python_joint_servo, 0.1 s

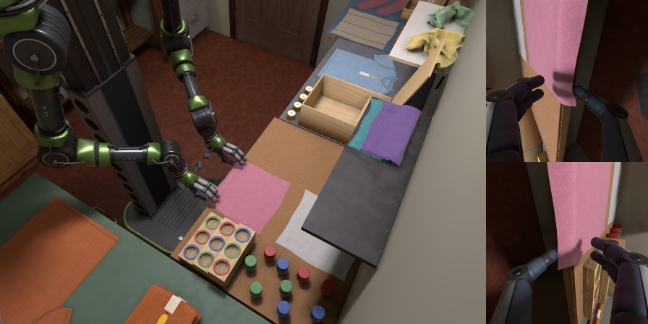R joints -43 -25 100 -13 -65 47, 370 -101 816, 83 0 -56, 56 0 83, 45, tips 0 -19 146, 12 44 147, -12 44 147. L joints -38 -27 101 -11 -61 42, 370 94 817, 83 0 -56, -56 0 -83, 44, tips 0 18 146, 12 -42 147, -12 -44 147. Torso joints 737. Base. Camera 807 -569 1909, -31 50 -81, 86 52 -1
right.servo_j([-0.750, -0.430, 1.744, -0.223, -1.129, 0.825])
right.gripper.move(0.045)
right.move_thumb(0.000, -0.019, 0.146)
right.move_index(0.012, 0.044, 0.147)
right.move_middle(-0.012, 0.044, 0.147)
left.servo_j([-0.658, -0.467, 1.758, -0.185, -1.065, 0.735])
left.gripper.move(0.044)
left.move_thumb(0.000, 0.018, 0.146)
left.move_index(0.012, -0.042, 0.147)
left.move_middle(-0.012, -0.044, 0.147)
torso.move(0.737)
base.move(0.000, 0.000, 0.000)

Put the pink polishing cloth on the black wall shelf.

right.servo_j([-0.754, -0.434, 1.757, -0.223, -1.140, 0.827])
right.gripper.move(0.041)
right.move_thumb(0.000, -0.014, 0.146)
right.move_index(0.012, 0.044, 0.146)
left.servo_j([-0.667, -0.471, 1.772, -0.186, -1.076, 0.743])
left.gripper.move(0.039)
left.move_thumb(0.000, 0.013, 0.146)
left.move_index(0.012, -0.041, 0.147)
left.move_middle(-0.012, -0.043, 0.146)
